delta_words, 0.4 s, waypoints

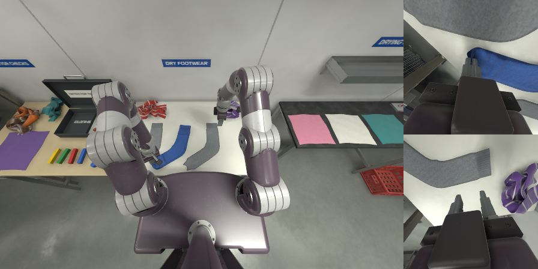R 114 692 494, 0 100 0, 4 0 100, 42. L -302 793 262, -17 98 -13, 79 21 58, 3. Base. Head 0 60. Camera 1691, 0 87 50, 100 0 0

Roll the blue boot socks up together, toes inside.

R right 0 L right 13 up 5 away 8 tipnear 7 tipleft 11 open 2 B500500500
